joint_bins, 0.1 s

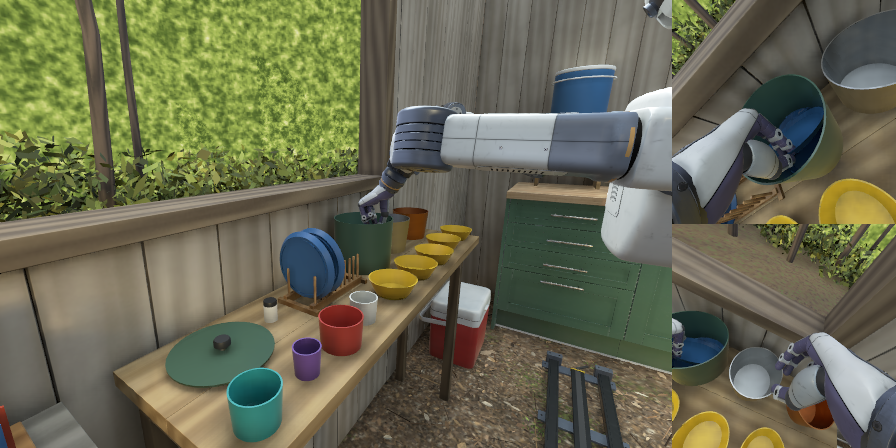R joints 77 52 -51 91 72 -80 37, 638 -280 285, 0 26 -97, 100 0 0, 20, tips 15 29 125, 24 65 126, 6 64 125, -10 40 67, -21 39 60. L joints 93 11 -100 77 64 -68 69, 644 -33 125, -7 1 -100, -99 8 7, 0, tips 16 -38 125, 24 -50 126, 7 -52 126, -11 -43 56, -22 -42 51. Torso joints 655. Base. Camera 226 785 362, 55 -80 -24, -82 -57 0

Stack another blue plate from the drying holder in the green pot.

128 128 128 128 128 128 128 53 128 128 128 128 128 128 128 128 128 128 128 128 128 128 128 124 124 130 116 139 124 116 1 128 128 128 128 128 128 128 128 128 128 128 128 128 128 128 128 128 128 128
